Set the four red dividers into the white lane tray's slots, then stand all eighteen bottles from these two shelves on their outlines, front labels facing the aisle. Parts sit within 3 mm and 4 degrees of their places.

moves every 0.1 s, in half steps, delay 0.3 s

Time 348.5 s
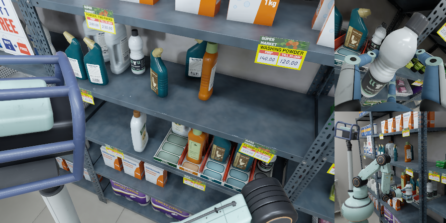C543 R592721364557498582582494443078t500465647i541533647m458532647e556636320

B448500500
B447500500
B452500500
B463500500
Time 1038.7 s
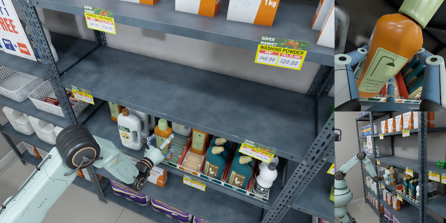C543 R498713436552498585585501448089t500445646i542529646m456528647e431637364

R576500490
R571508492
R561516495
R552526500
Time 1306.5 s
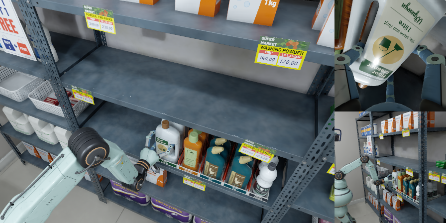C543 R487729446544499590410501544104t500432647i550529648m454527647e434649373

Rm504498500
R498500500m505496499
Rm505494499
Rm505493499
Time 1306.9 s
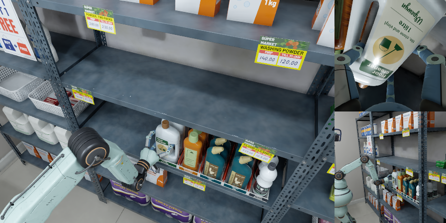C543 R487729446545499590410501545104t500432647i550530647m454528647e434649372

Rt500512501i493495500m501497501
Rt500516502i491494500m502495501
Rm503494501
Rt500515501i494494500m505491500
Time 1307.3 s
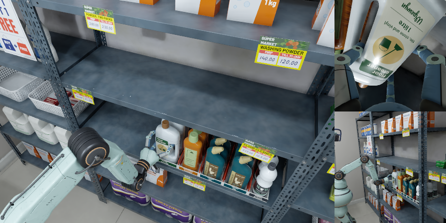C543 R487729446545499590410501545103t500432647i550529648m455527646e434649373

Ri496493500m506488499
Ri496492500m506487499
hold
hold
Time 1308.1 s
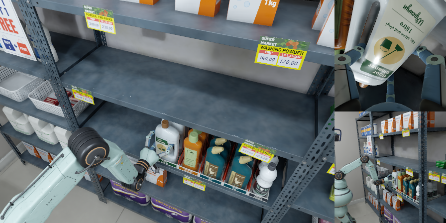C543 R486729446544499590410501544100t500435647i548530647m455527647e433649373

R500500496500496500500
hold
R500498496500498500500
R500498496500496502500
R501498494500496502500
R503498494498496500500
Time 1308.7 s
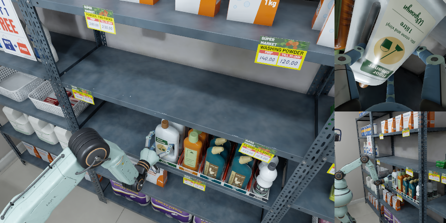C543 R486729446543499590410502543100t500435647i548530647m455527647e434649372

hold
R502498498
hold
R502498500500500500500
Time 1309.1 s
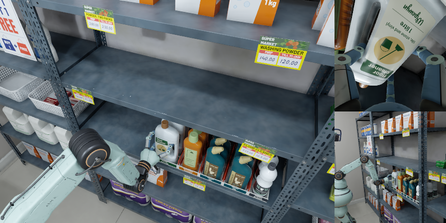C543 R486729445540500592408502540100t500435647i548530647m455527647e435649371

hold
hold
hold
hold
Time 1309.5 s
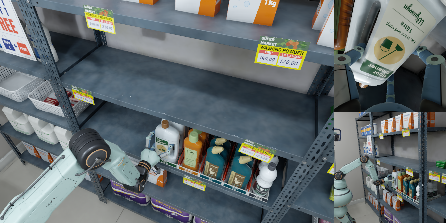C543 R486729445540500592408501540100t500435647i548530647m455527647e435649370

R500500500t500508501i497495500m503493500
hold
hold
hold
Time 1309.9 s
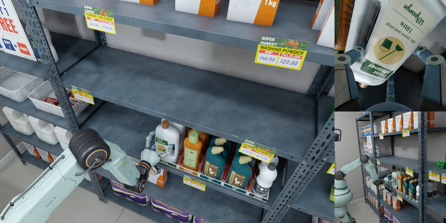C543 R486729445540500592408501540100t500435647i548530647m455527647e435649370

Ri497495500
Rt500505501i498497500m502495500
hold
hold
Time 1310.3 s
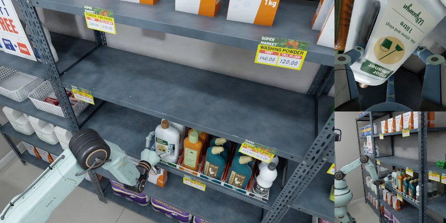C543 R486729445540500592408501540101t500434647i548530647m455528647e435649370

hold
Rt500496499i503502500m497502500
hold
hold
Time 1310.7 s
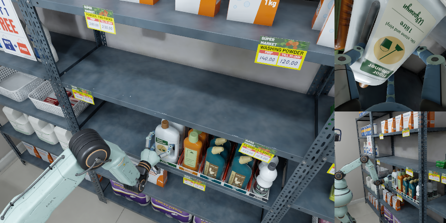C543 R486729445540500592408501540102t500433647i548531647m455528647e435649370

Ri503501500m497501500
Rm497501500
Rm497501500
hold
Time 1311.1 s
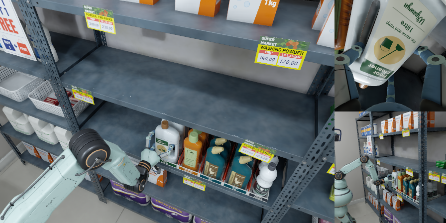C543 R486729445540500592408502540108t500430646i551532647m453530647e435649370

Rm498501500
Ri501500500m498501500
Ri503500500m497501500
Rm497500500
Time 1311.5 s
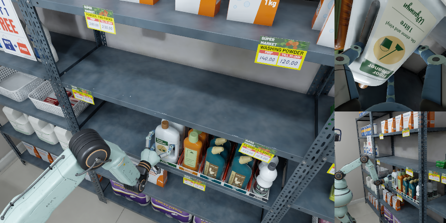C543 R486729445540500592408502540111t500429646i553533647m450531647e435649370

Ri503500500m497500500
Ri504501500m496501500
R498500500
Ri503501500m497501500
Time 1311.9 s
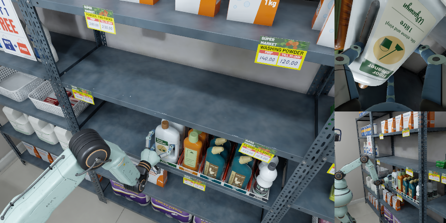C543 R486729445540500592408502540114t500429646i555533647m448532647e435649370

R498500502t500501501i503501500m497501500
Ri503502500m497501500
Rt500501500m497501500
Ri503502500m498502500
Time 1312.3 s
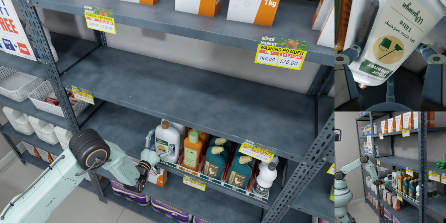C543 R486729445540500592408502540119t500429646i558534648m444533647e435649370

Rt500501500i498499500m503499500
Rt500506501i495497501m506497501
Rt500508502
Ri495497501m505497501
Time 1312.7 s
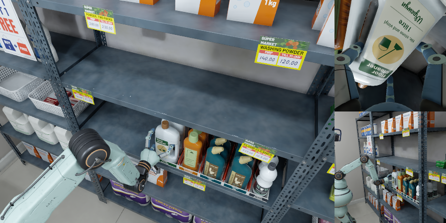C543 R486729445540500592408502540123t500430647i561535648m441534648e435649371

Rt500506501
Ri497498500
Rm502499500
Ri498499500
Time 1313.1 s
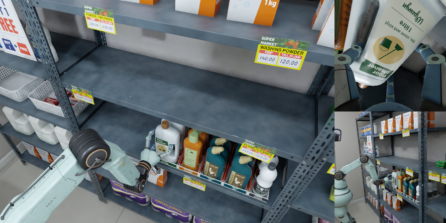C543 R486729445540500592408501540114t500433648i557533648m446531648e435649371

Ri497498500
hold
Rm501499499
Ri499498500
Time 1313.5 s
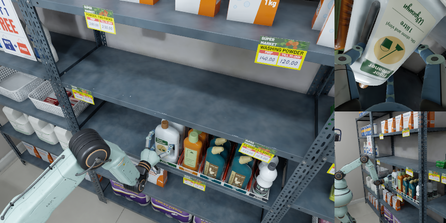C543 R486729445540500592408501540110t500433648i554532648m449530648e435649371

Rm501499499
Rm502498500
hold
hold
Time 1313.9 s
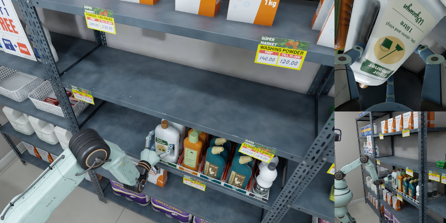C543 R486729445540500592408501540109t500433648i553531648m450530648e435649371

hold
R500500500
hold
hold
R500500502
hold
R500500500
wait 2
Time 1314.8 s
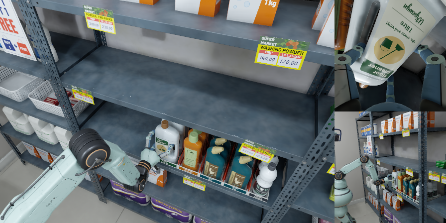C543 R486729445540500592408501540108t500433647i553531648m450529648e435649371

hold
R502500500
hold
R502500500
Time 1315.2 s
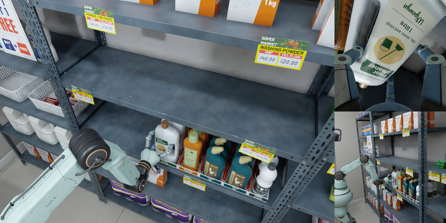C543 R486729445540500592408501540108t500433647i553531648m450529648e435649371

R502500500
hold
hold
hold
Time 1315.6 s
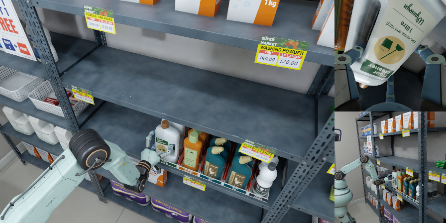C543 R487729445540500592408501540108t500434647i553531648m450529648e435649370

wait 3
Rt500496499i501501500m496502500
Rt500495499i501500501m495503500
Rt500494499i500500501m494503499
Rt500497500i501501501m496502500
Ri504502499m497502500
Rt500499500i505503499m498501500
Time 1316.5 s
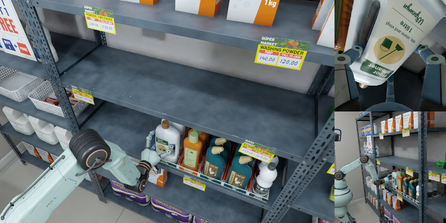C543 R487729445540500592408501540112t500431647i554532648m448531648e435649370

Rt500499500i505502499m498501500
hold
Rt500501500i502501500
Rt500502500i502501500m498501500
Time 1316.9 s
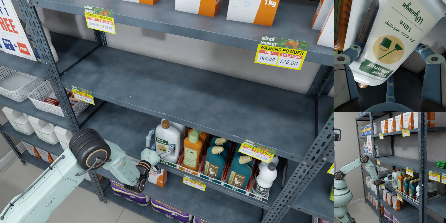C543 R487729445540500592408502540119t500428647i557534648m444533648e435649370

Rt500503500i502501500
Rt500503500i503502499m498501500
Ri504502499m497501500
R498500498
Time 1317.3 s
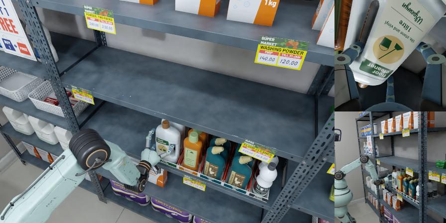C543 R487729445540500592408502540123t500429647i561535648m442534648e435649370

R497500494m497501500
R495500489i502501500m498502500
R495500487t500500499m498502500
R497500492i502501500m498502500
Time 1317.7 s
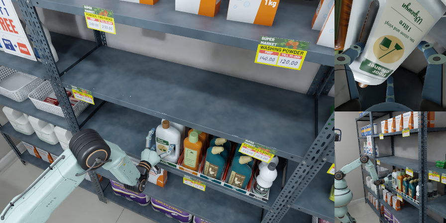C543 R487729445540500592408501540127t500431647i564537647m439535648e435649370

Ri502501500m497501500
Rt500502500m497501499
Rt500503501m497501500
R498500500m498501500
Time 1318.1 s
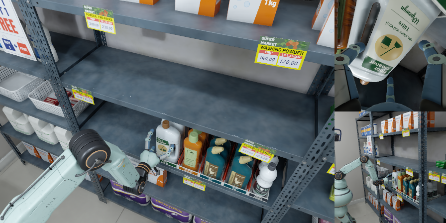C543 R486729443540500592408501540132t500431646i568539647m435538648e435648370

R495500491t500505501m498501500
R492498483t500504501
R485498470
R478498459t500501500
R473496451t500499499
R473496451
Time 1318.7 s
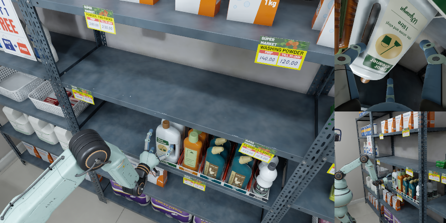C543 R485729441540500592408501540132t500434647i568539647m432539647e435648369

R483498470t500500499
R495500489
Rt500501500
hold
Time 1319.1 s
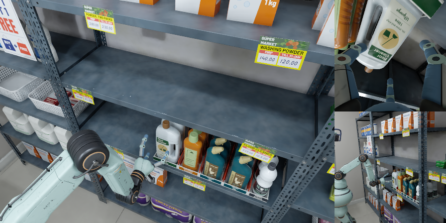C543 R479728431540500592408501540132t500435646i568539647m432539647e436644365

hold
hold
hold
R502502502500504500500t500499500
R504502504500510500500
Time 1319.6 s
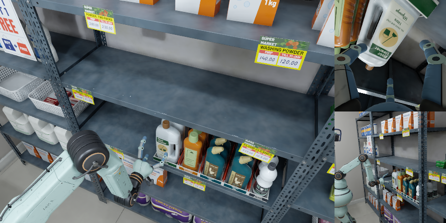C543 R479728430540500592408501540132t500436646i568539647m432539647e436644365

R505504507502516502500
R505504507502518502500
R506504505500514502500
R504502502500510500500
hold
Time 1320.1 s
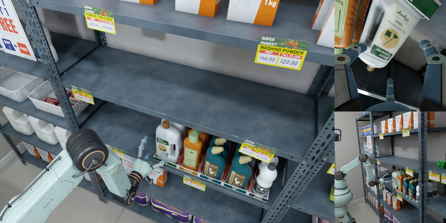C543 R480729430546500589411500546132t500435646i568539647m432539647e435645367

hold
hold
hold
hold
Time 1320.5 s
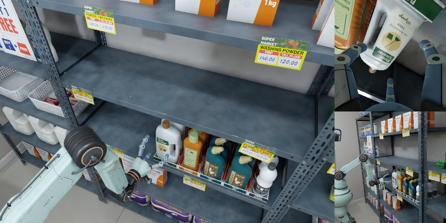C543 R481729431552499585415500552132t500435646i568539647m432539647e433645370

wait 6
R510500519
R522500537
R523500543
R522500539
R517500532
R511500525
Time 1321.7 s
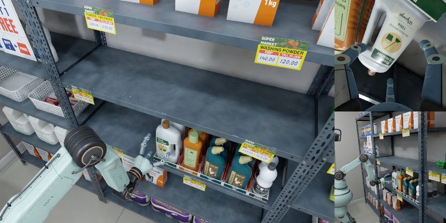C543 R482729434552499585415500552132t500435646i568539647m432539647e432646371

R512500523
R512500523
R512500523
R510500521
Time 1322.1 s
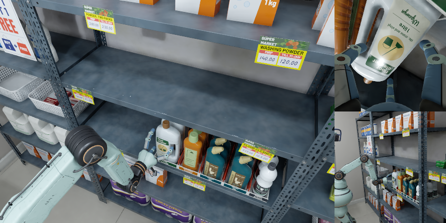C543 R487729442552499585415500552132t500435646i568539647m432539647e432648373

hold
R502500504
R500500500
hold
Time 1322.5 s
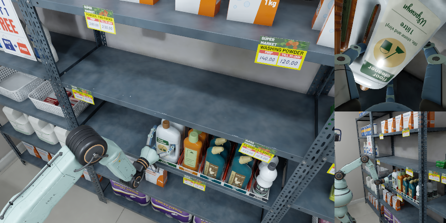C543 R489729447552499585415500552132t500435646i568539647m432539647e431649375

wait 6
R498500502
R496500502
R496500502
Rt500502500
R498500502t500504500
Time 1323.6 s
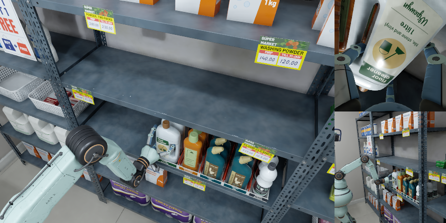C543 R489729448553499585415500553132t500435646i568539647m432539647e431649375

hold
Rt500504500
Rt500505500
Rt500505500
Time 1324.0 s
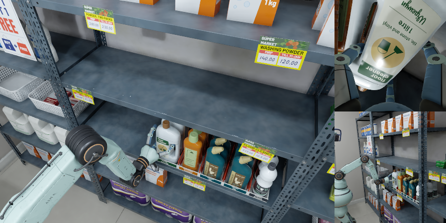C543 R489729448553499585415500553133t500434646i568539647m432539647e431649375

Rt500506500
Rt500507500
hold
Rt500507501
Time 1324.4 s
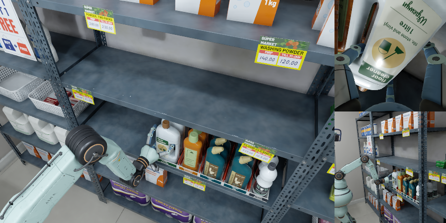C543 R489729448553499585415500553132t500436646i568539647m432539647e431649375

Rt500506501
Rt500504501
Rt500501501
Rt500499501
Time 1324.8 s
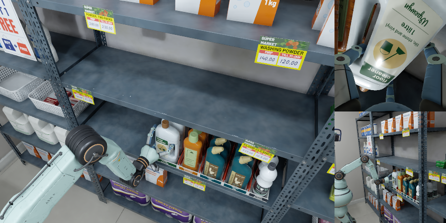C543 R489729448553499585415500553130t500438646i568539647m432539647e431649375

Rt500497500
Rt500497500
Rt500495500i498499500m503498501
R500500500t500503500
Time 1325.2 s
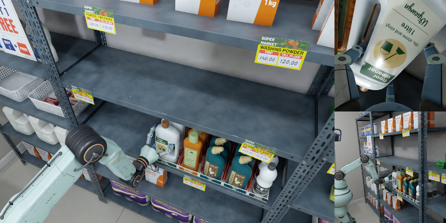C543 R489729448553499585415500553131t500437647i568539647m432539647e431649375

Rt500503500
Rt500502499i498499500m502499500
Rt500501499i498499500m502499500
Ri498499500m502499500
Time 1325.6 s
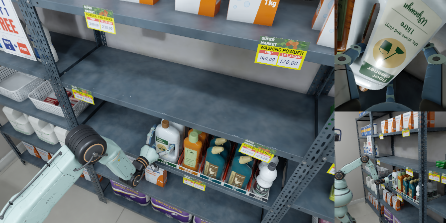C543 R489729448553499585415500553129t500435647i566538647m434538648e431649375

Rt500502499i497499500m502499500
Rt500503500i497498500m503499500
Rt500505500i497498500m503499500
Rt500507500i497498500m503499500
